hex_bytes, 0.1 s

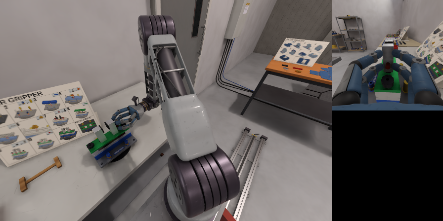R -237 416 378, -65 -1 -76, -76 0 65, 19, tips 18 -18 147, 18 17 147, -18 18 146, -18 -18 146. Base. Camera 564, 0 66 75, 100 0 0

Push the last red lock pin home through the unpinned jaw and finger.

7FF7F97B88007EA7EED89800800800800800800800800800800800800800800800
